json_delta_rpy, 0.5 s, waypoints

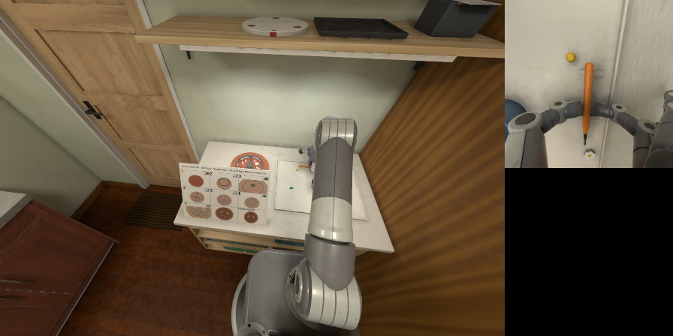R 734 -134 879, 5 0 -100, 100 -2 5, 19, tips 0 -22 158, 30 124 157, 0 20 161, -30 124 157. Base. Camera 16 164 1703, 63 6 -77, 10 -100 0

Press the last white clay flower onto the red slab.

{"arm": {"position": {"x": 1.1, "y": -21.0, "z": 31.8}, "rotation": {"roll": -0.1, "pitch": -0.7, "yaw": 7.2}, "grip": 0.19, "thumb": {"thumb_x": 0.0, "thumb_y": -4.5, "thumb_z": 0.0}, "index": {"index_x": 0.0, "index_y": 0.1, "index_z": 0.0}, "middle": {"middle_x": 0.0, "middle_y": 4.5, "middle_z": 0.0}, "ring": {"ring_x": 0.0, "ring_y": -0.6, "ring_z": 0.4}}}
